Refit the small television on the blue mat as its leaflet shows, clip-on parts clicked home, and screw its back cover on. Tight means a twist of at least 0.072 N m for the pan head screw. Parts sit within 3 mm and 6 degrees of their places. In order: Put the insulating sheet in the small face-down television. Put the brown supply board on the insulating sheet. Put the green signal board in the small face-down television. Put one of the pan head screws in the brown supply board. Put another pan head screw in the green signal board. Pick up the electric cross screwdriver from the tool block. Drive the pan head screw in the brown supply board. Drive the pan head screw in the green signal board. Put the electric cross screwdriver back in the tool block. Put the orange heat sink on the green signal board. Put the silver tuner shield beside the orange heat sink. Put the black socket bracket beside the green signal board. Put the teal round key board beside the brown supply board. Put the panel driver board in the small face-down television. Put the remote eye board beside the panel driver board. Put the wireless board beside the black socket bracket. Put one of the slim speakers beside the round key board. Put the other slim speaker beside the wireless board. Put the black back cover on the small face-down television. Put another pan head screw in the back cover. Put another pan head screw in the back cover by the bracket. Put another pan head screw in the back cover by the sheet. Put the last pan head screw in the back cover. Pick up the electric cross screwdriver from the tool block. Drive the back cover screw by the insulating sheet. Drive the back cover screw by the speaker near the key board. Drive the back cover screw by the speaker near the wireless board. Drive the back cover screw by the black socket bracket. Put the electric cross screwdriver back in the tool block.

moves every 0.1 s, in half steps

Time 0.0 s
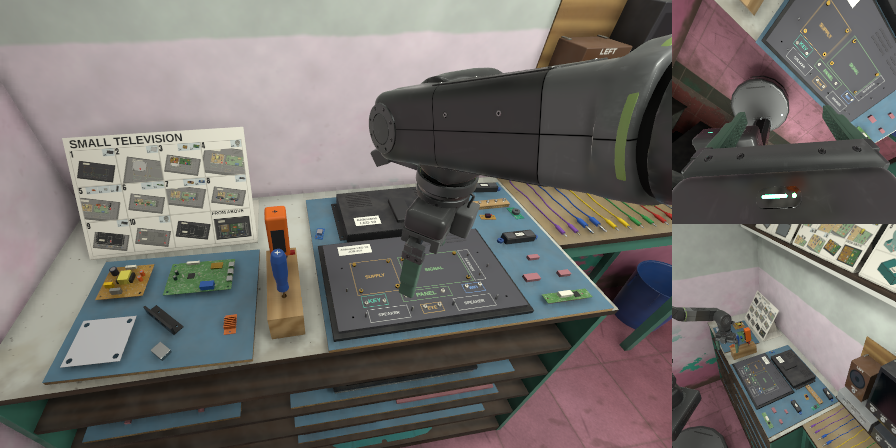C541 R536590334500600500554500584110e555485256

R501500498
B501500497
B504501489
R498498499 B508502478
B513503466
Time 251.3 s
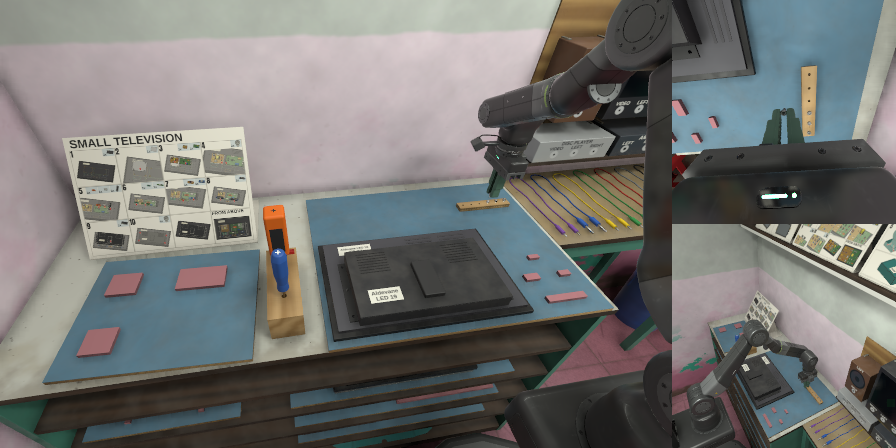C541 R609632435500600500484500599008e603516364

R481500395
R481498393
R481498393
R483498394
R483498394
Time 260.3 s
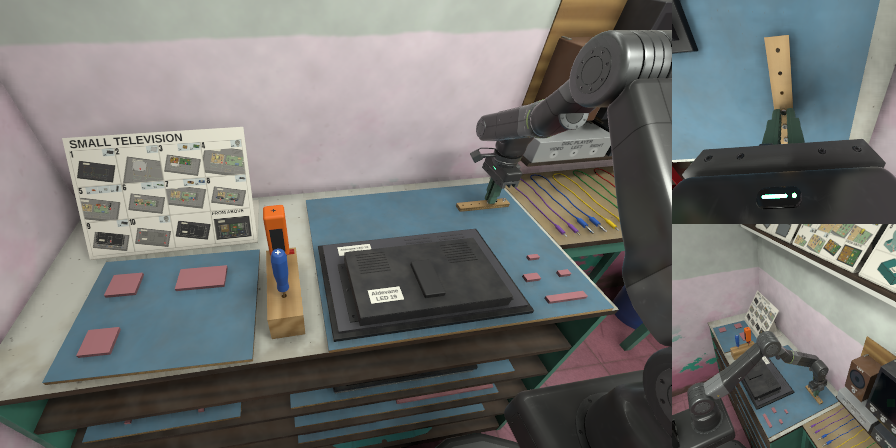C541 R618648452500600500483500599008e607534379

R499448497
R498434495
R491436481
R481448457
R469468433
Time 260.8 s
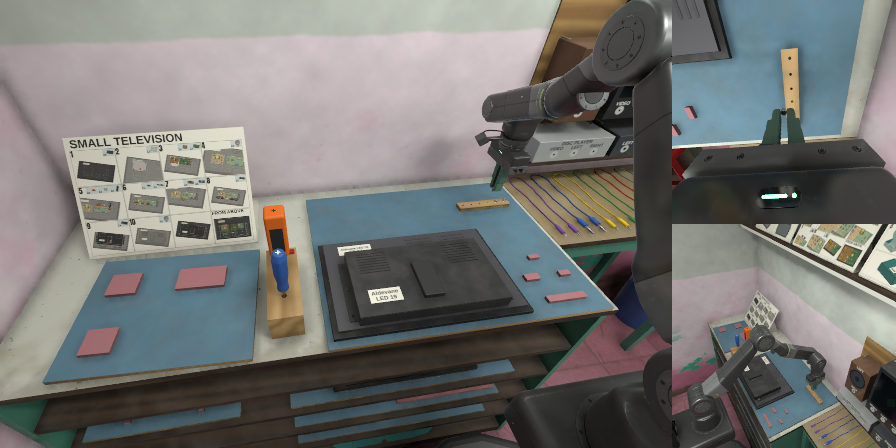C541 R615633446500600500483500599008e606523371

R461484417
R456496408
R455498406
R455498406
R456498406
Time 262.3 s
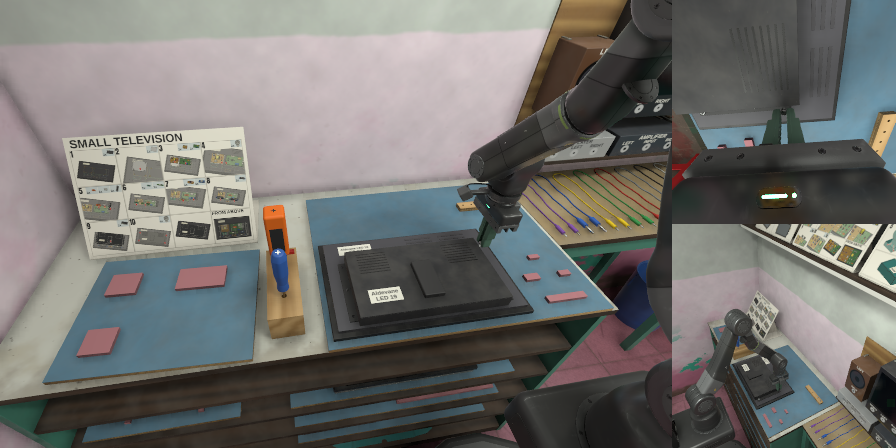C541 R593640398500600500483500599008e593504347

hold
hold
hold
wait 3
R503512499
R503524497
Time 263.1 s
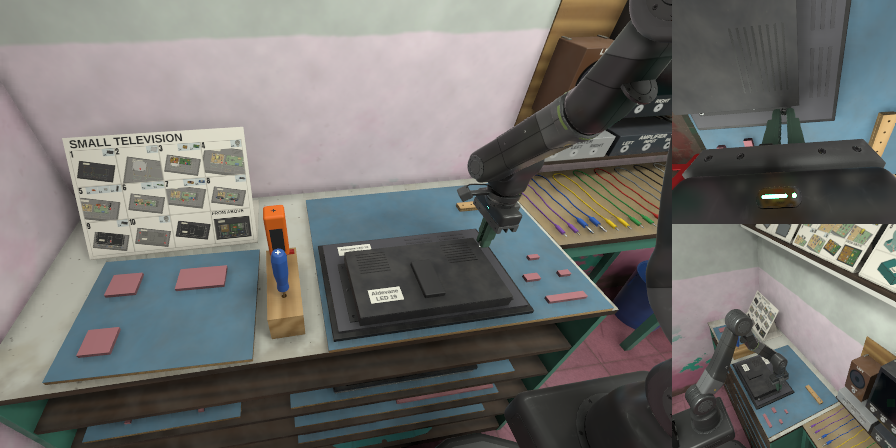C541 R593641398500600500483500599008e593505348

R503524497
R501516498
R501512498
R500510500
R500506500
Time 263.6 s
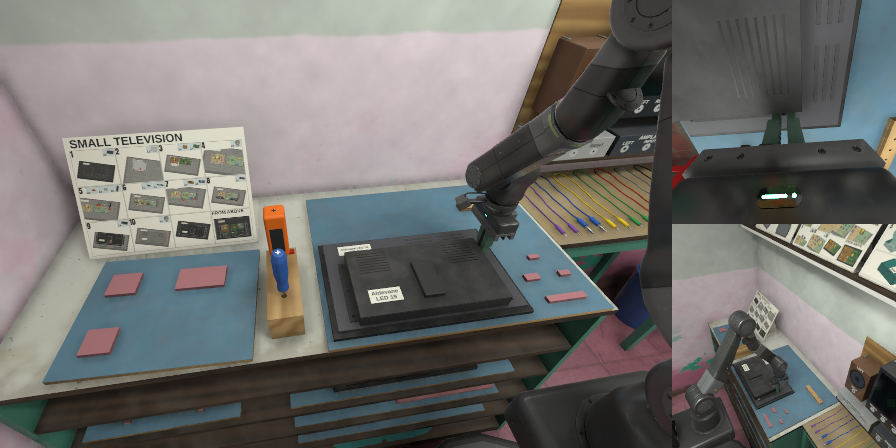C541 R593647398500600500483500599008e592508352

hold
hold
R501500498502500501513
hold
hold
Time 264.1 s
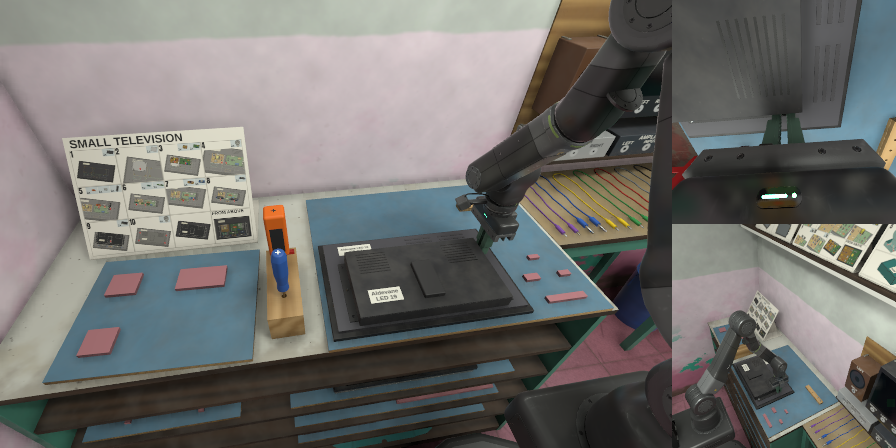C541 R593647398499600500483500599012e592508352

hold
hold
R501498498
R501494498
R503486499
R506474500
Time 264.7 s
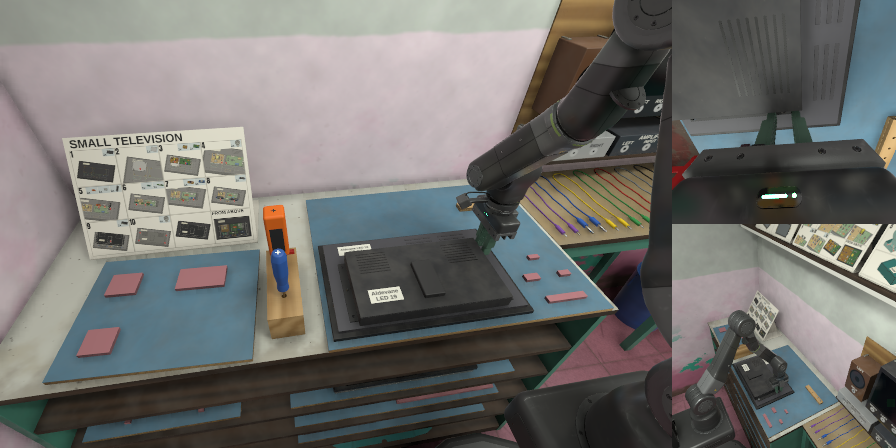C541 R594645398500600500483500599021e593507351

R508462501
R513454505500512500500
R519448517500530500500
R522458526498546499500
R521478533498556499500
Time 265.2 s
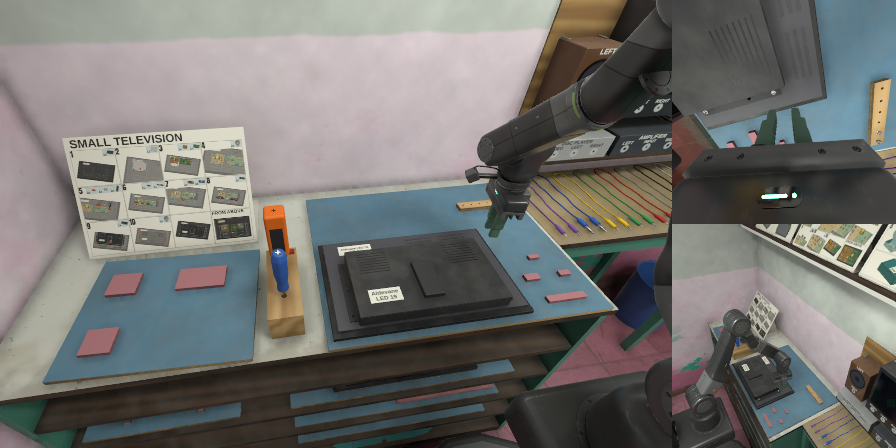C541 R598634403500600500509500600021e597502345

R519494534500560500500
R519500534500560500500
R519498534500560500500
R520498534501560498500
R519500534501560498500
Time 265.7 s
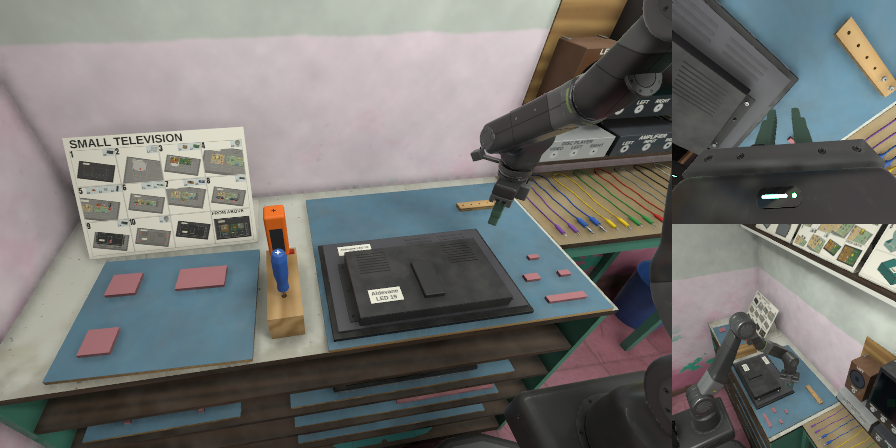C541 R603634413500600500561500579021e600505351

R518500535500560500500
R518498535502562501500
R519498534502562501500
R519498534500560500500
R519500534500560500500
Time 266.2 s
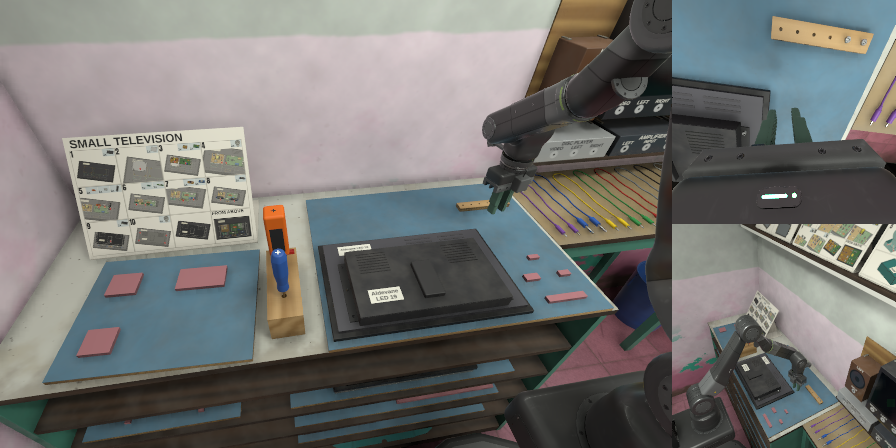C541 R608634423500600500594500533021e602509356

R519500534500560500500
R519498534500560500500
R519498534500560500500
R518498535500560500500
R519500534500562500500
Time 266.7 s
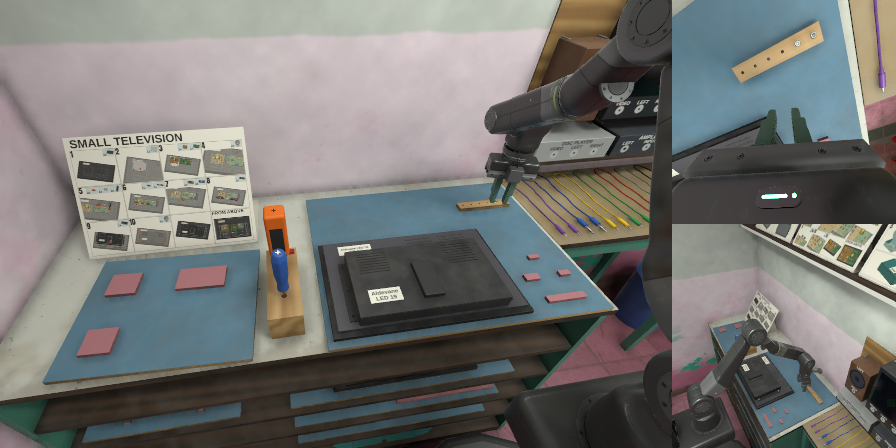C541 R612634433500600499597500477021e605514362

R519498534503562499500
R519498534501560498500
R517498533500560500500
R518500535500560500500
R519498534502560501500
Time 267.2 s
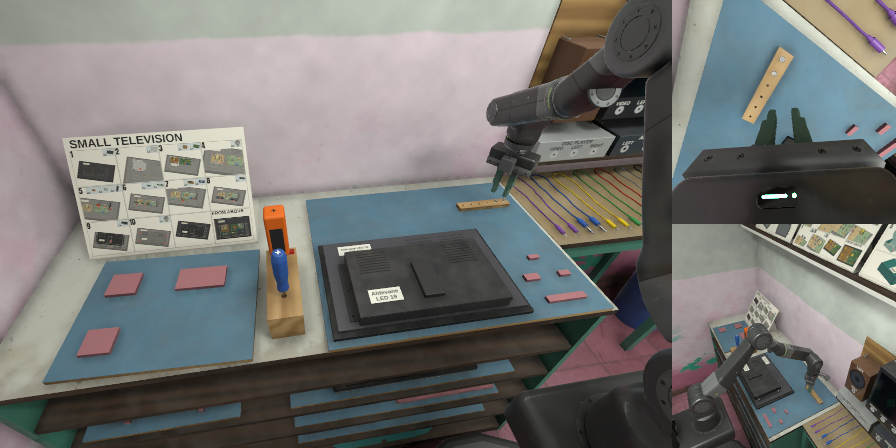C541 R617634443500600500569500428021e607520368

R519498534502560501500
R519498534500562500500
R517508533500560500500
R516522530500556500500
R512532522500540500500
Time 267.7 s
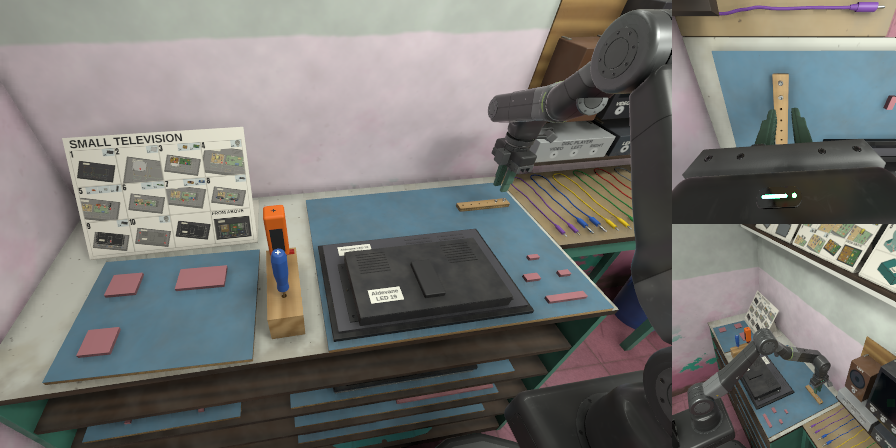C541 R622637452500600499521499402021e609527374

R506536511501520498500
R500532500
R497520497
R499510497
hold
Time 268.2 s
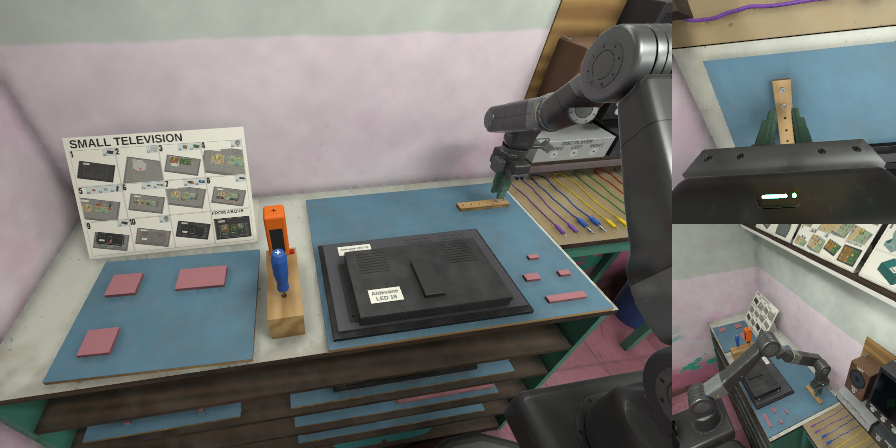C541 R622643452500600500517500401021e609532377

hold
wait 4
R501514498
R501526498
R500528500
R498520499
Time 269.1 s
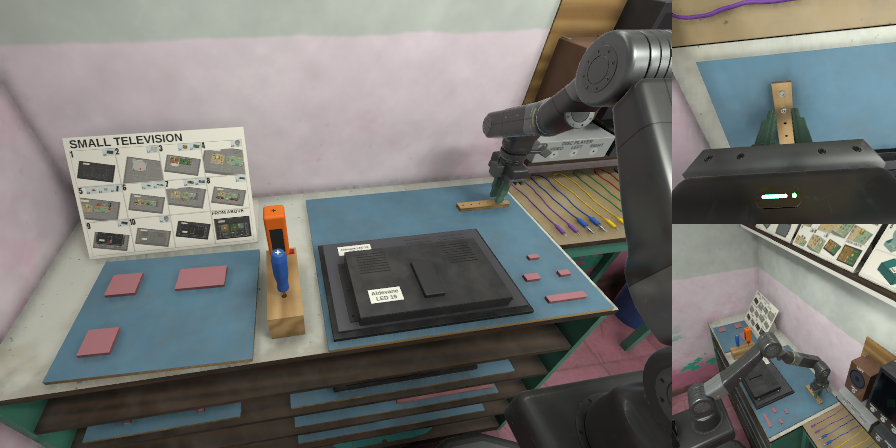C541 R622648453500600500517500401021e609534379

R499510497
hold
R501498498
hold
R499498497502500501479
R498498499
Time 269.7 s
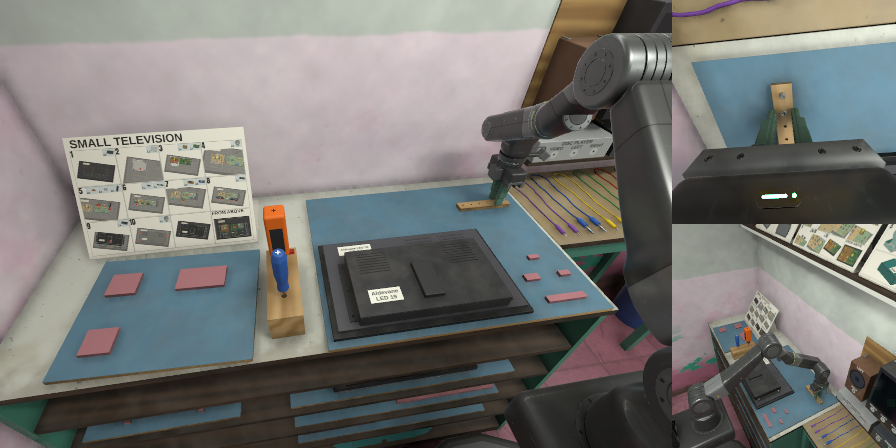C541 R622649452500600500517500401021e609535379

hold
hold
hold
hold
R501494498
R501476498
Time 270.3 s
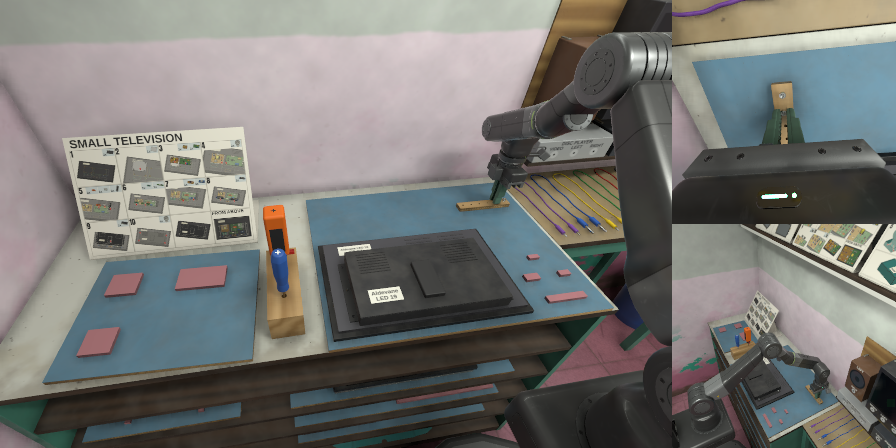C541 R622649453500600500517500401008e609534379

R499454497
R495436496
R489430491
R466444477
R439464464
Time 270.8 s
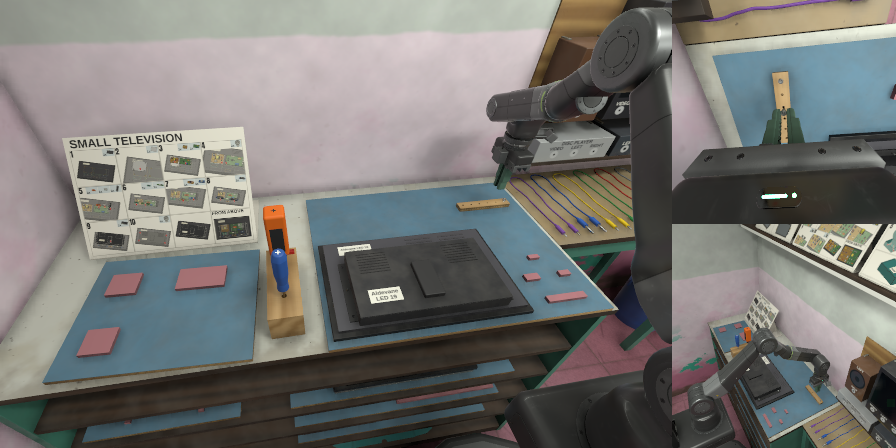C541 R619634451500600501517501401008e608525373

R418482453
R407492447
R404498443
R406498444
R406498444
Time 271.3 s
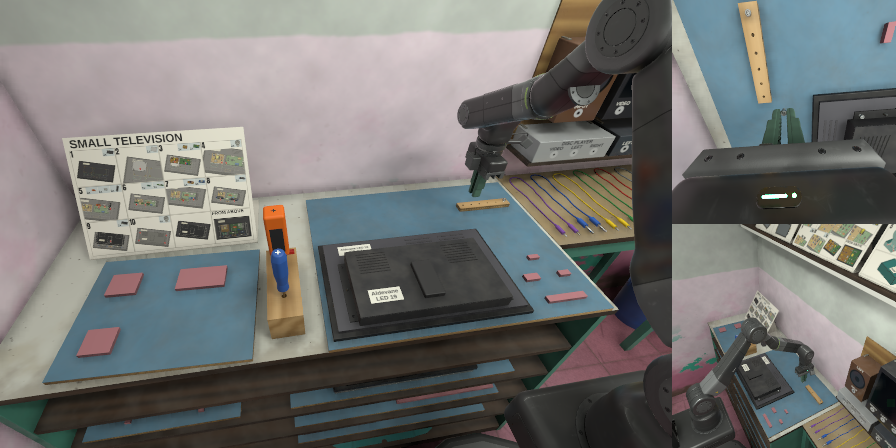C541 R595632436500600501517501401008e596516363

R406498444
R406500444
R407498447
R407498447
R406498444
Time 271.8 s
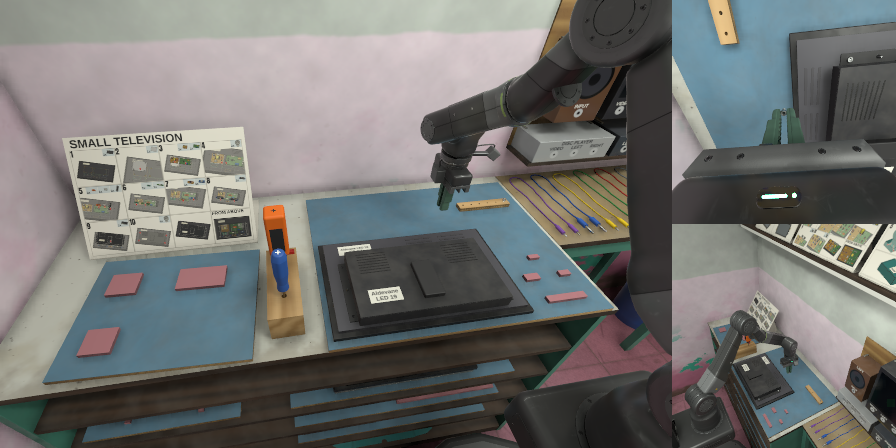C541 R570632421500600501517501401008e583512353

R406498444
R408498445
R408500445
R408498445
R408498445
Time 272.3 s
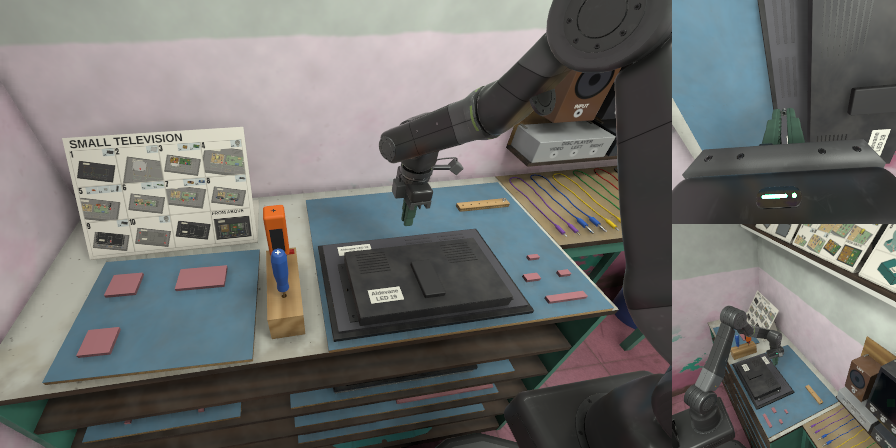C541 R544632406501600501517501401008e571510344

R408498445
R407498447
R407498447
R415500450
R426500454
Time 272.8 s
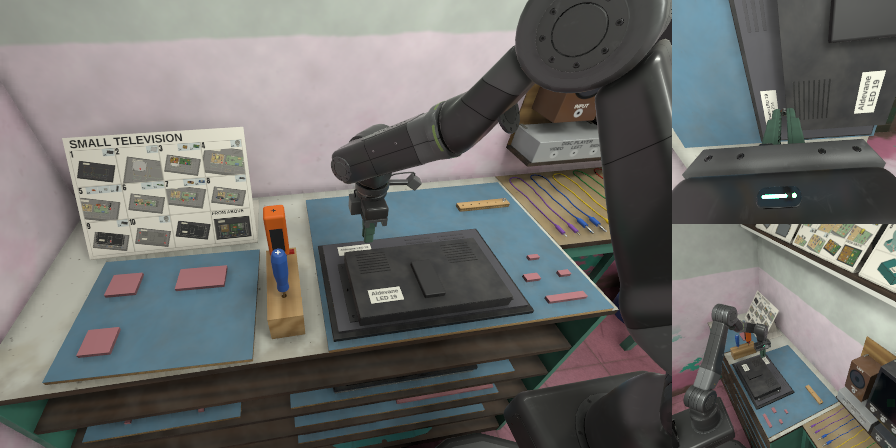C541 R519632391501600501517501401008e559511335

R440498462499500502500
R452498469
R462510476
R469522481
R483530489
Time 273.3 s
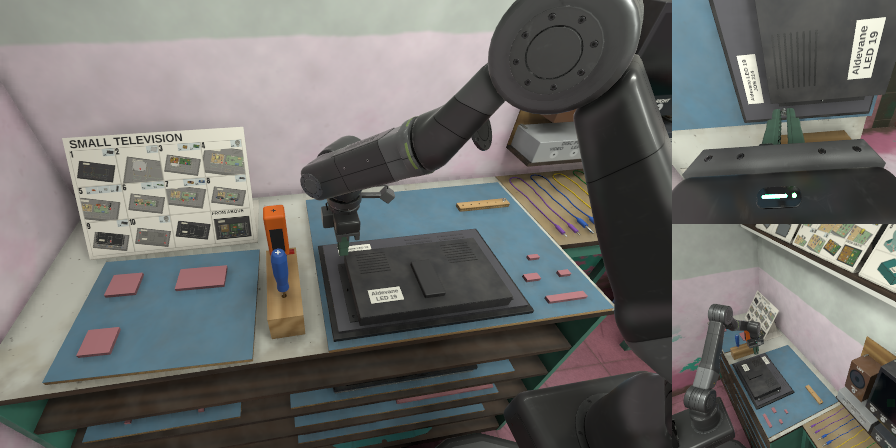C541 R506635384500600500517500401008e552515331

R496532494
R503524499
R503512499
R503504499
hold
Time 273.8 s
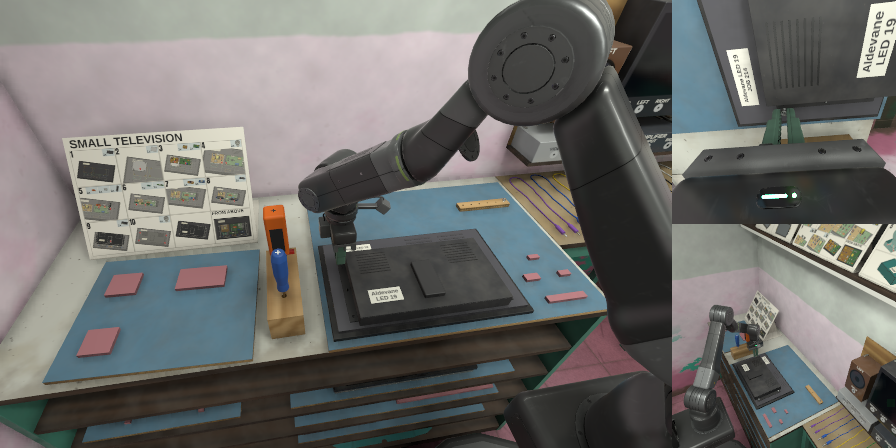C541 R506640383500600500517500401008e550517332

hold
hold
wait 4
R503512499
R503524499500498500500
R503524499
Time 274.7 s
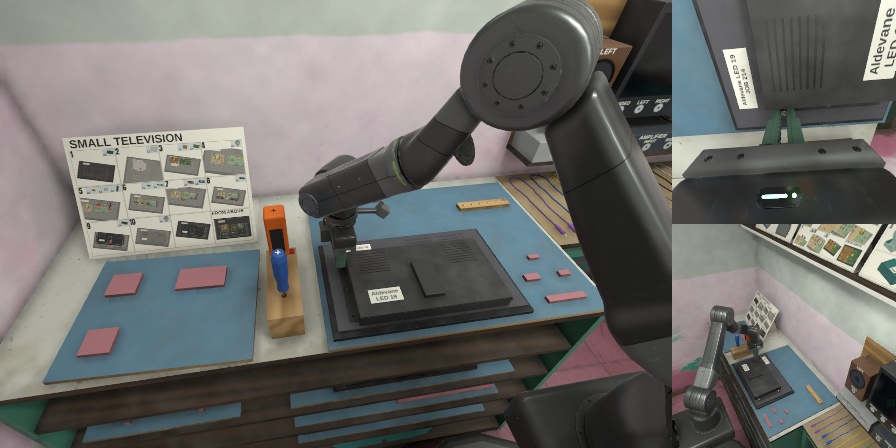C541 R506644383500600500517500402008e549519333

R503514499
R503510499
R503510499
R503506499
hold
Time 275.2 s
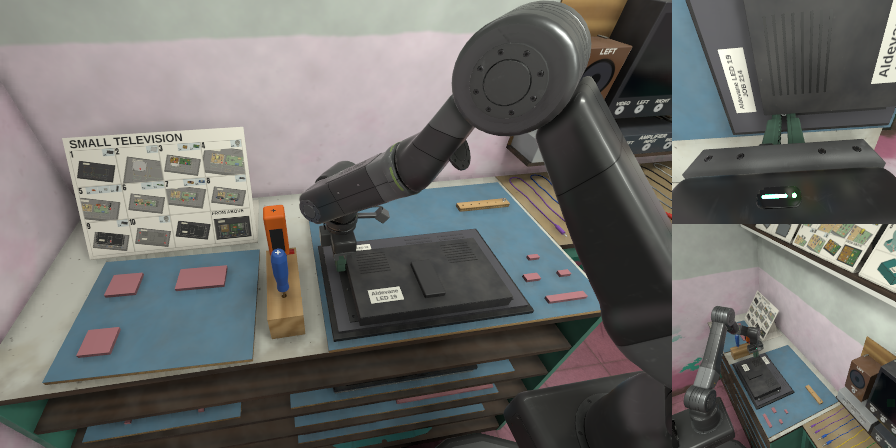C541 R506647383500600500518500402008e547521334

hold
R501500498500500500513
hold
hold
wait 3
R503492499
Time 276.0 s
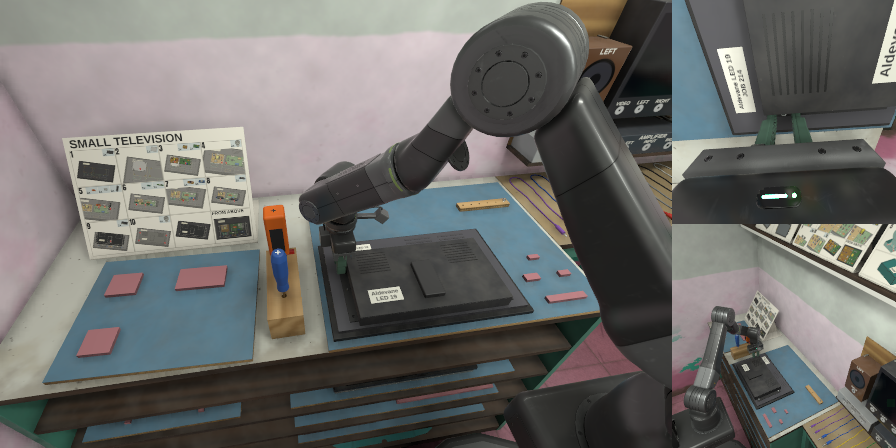C541 R506647383500600500518500402021e547521334

R503484499
R503474499
R503462499
R517452507
R541446521
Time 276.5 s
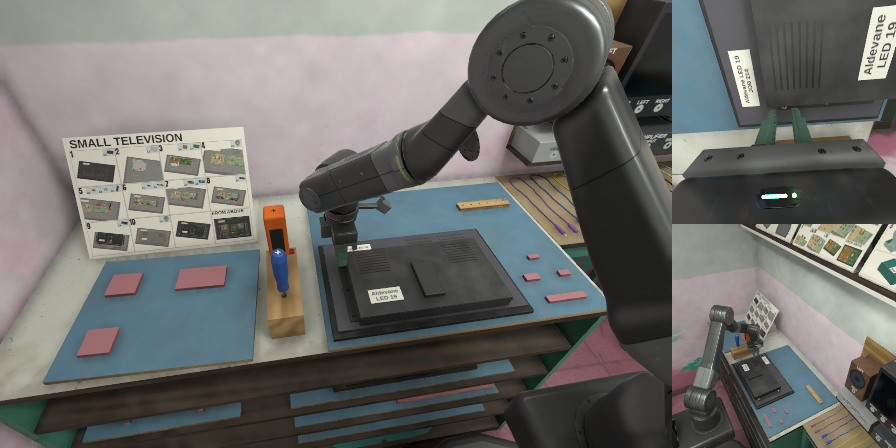C541 R507639384500600500518500402021e551517333

R566456534
R584478543
R592494549
R594500550
R594498550
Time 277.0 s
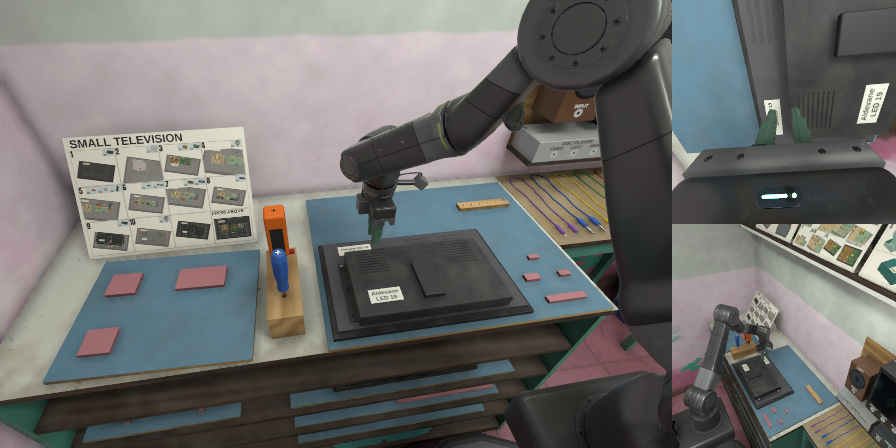C541 R528634396500600500518500402021e563511339

R597498549
R597498549
R595498548
R594498550
R594498550
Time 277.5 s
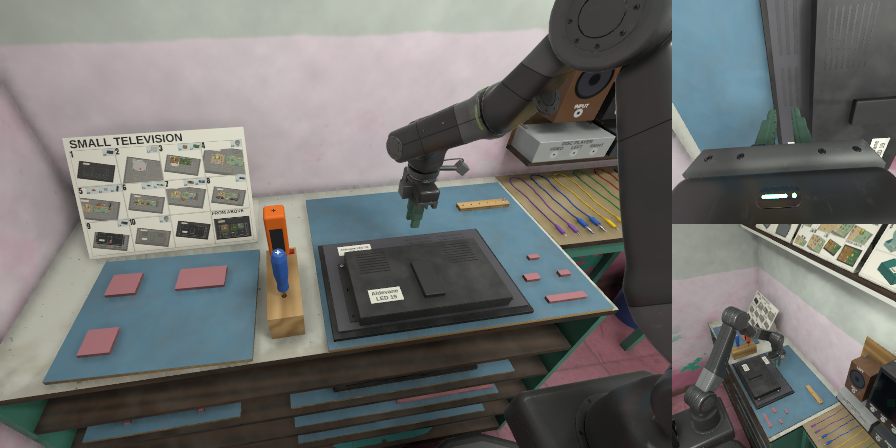C541 R553634411500600500518500402021e575511347

R596500550
R594498550
R594498550
R595498548
R594498550
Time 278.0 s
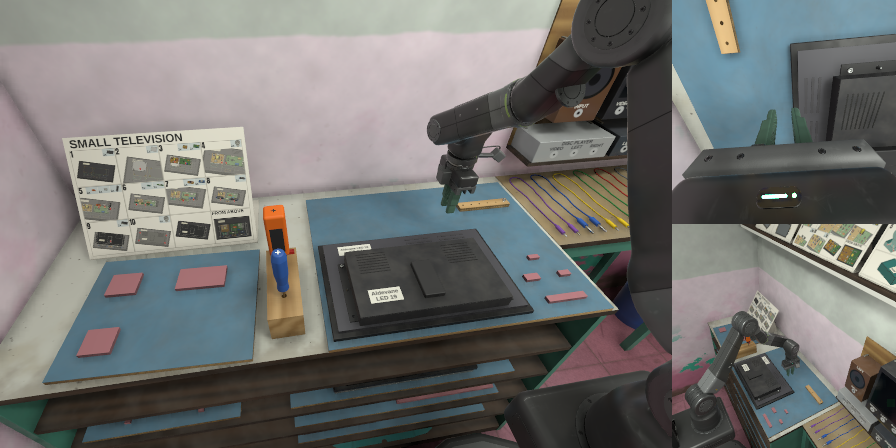C541 R579634425500600500518500402021e588513356

R594500550
R594500550
R594498550
R594498550
R594498550
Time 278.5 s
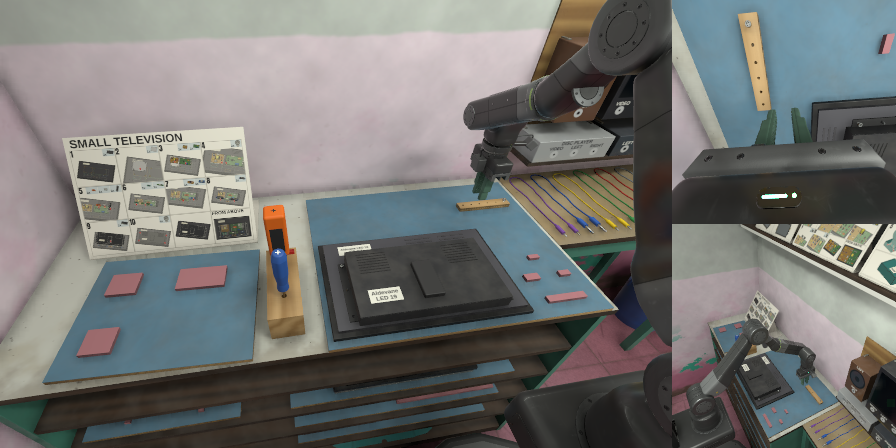C541 R604634440500600500518500402021e600519366

R592500549
R592498549500502500500
R584508543
R566526534
R541536521
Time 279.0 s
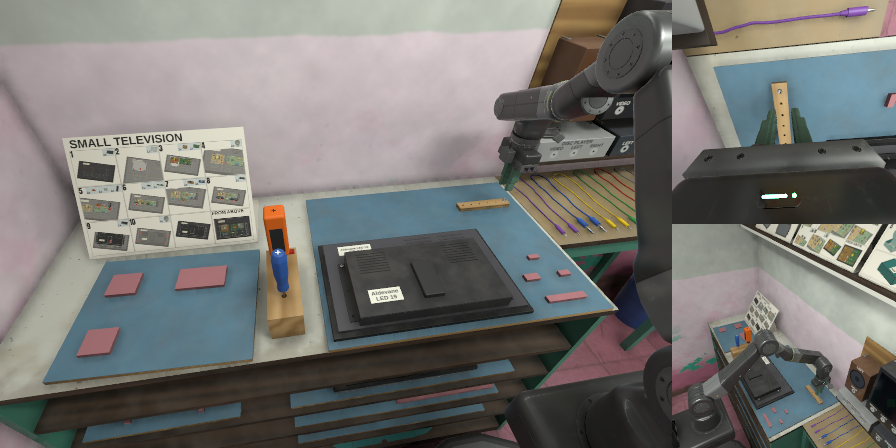C541 R626636452499600499517500401021e612528375

R517536507
R502528501
R499518497
R499506497
R499502497
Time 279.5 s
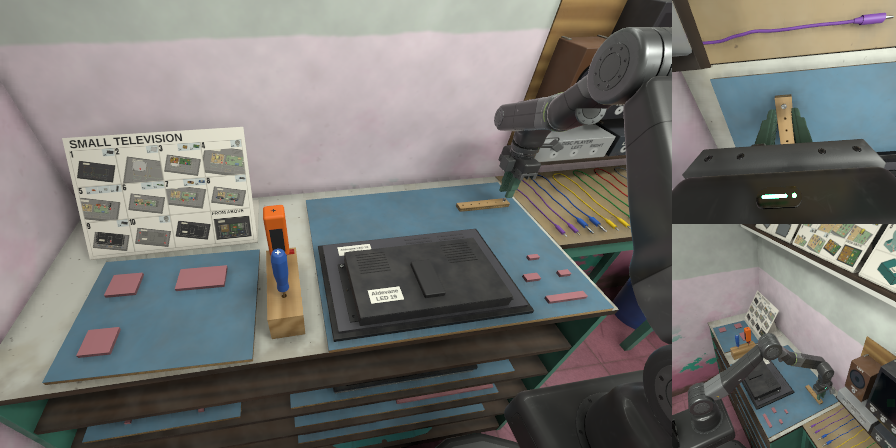C541 R629643454500600500517500401021e613533378

hold
R498498499
hold
hold
hold
R499498497
hold
hold
R498498499
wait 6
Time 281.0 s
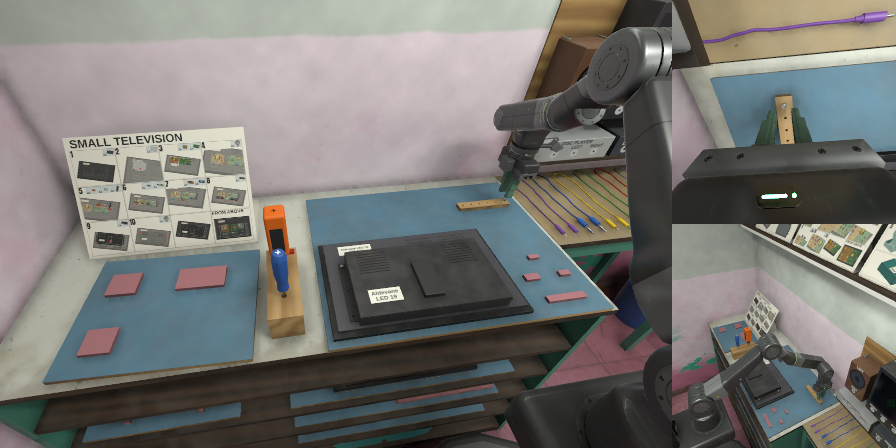C541 R628643454500600500517500401021e613533378

R499512497
R499526497
R499530497
R499520497
R499508497
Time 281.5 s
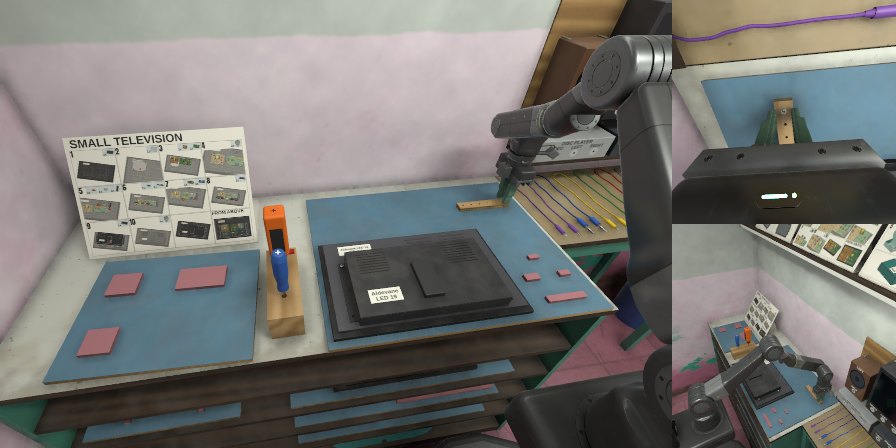C541 R628649454500600500517500401021e613536380

R501502498
hold
hold
R498498499500500500479
hold
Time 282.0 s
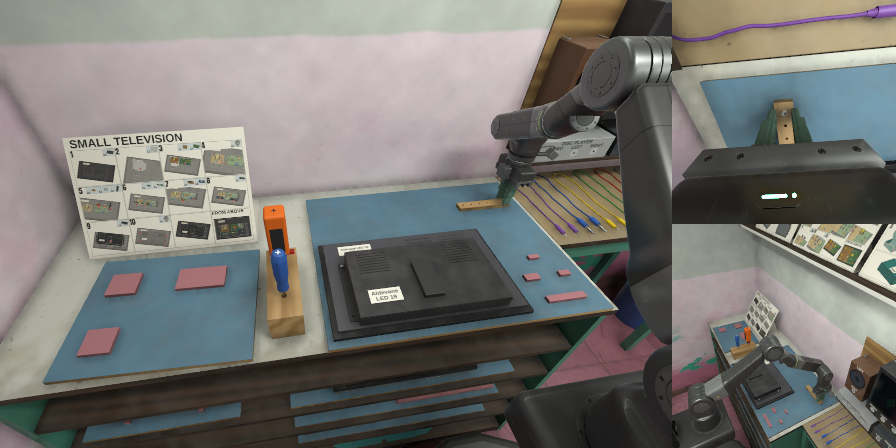C541 R628649454500600500517500401021e613536380

R499498497
hold
hold
hold
R499494497
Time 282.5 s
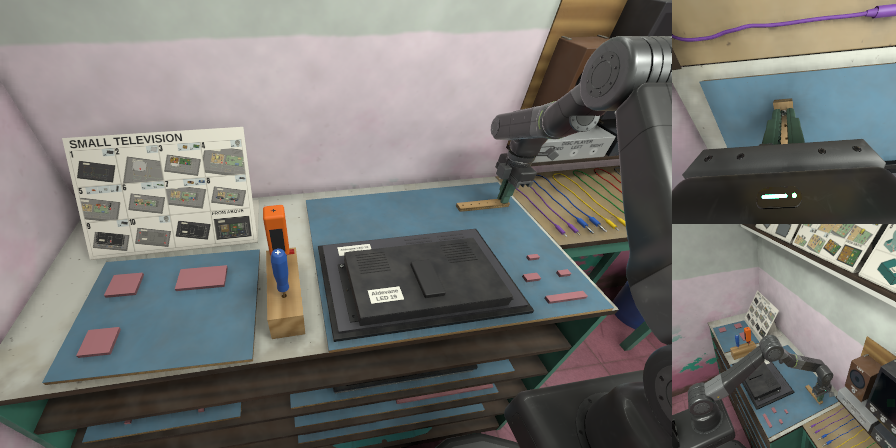C541 R628649454500600500517500401008e613536380

R499476497
R498454499
R497436497
R491432490
R472444473
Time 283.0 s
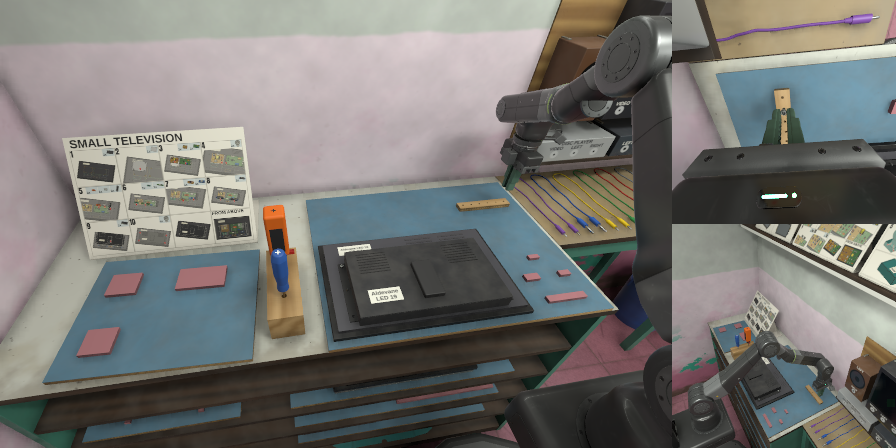C541 R627636452500600500517500401008e613529376

R449462455
R429480441
R421492430
R419498428
R419498430500500500500
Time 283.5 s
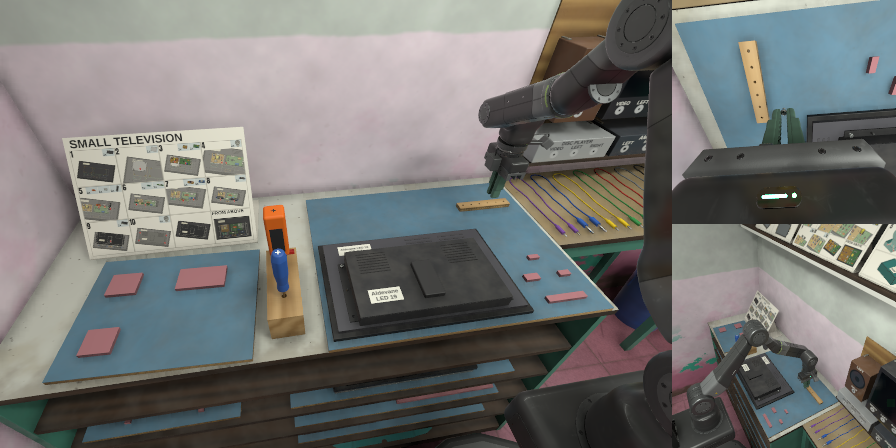C541 R608632435500600500517500401008e603516364

R419498430
R419498428
R419498428
R419498430
R419500430
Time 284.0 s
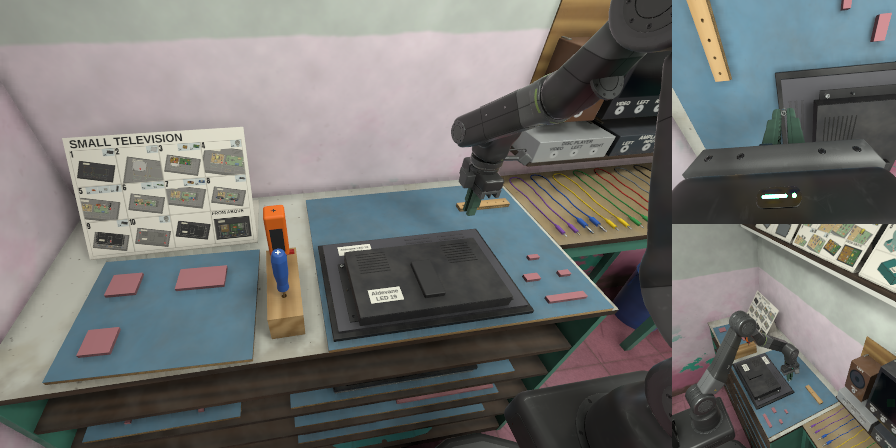C541 R586632416500600500517500401008e592508352

R419500430
R421498430
R421498429
R421498429
R419498430
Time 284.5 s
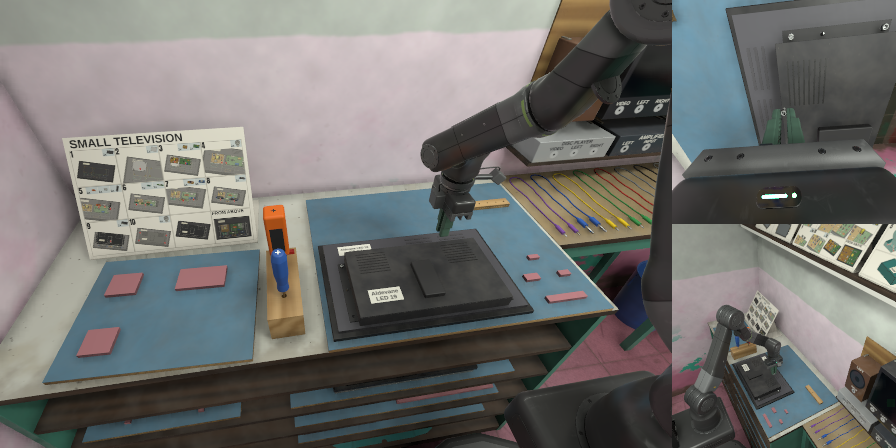C541 R564632397500600500517500401008e582503340

R419498430
R421500429
R421498429
R421498430
R421498430
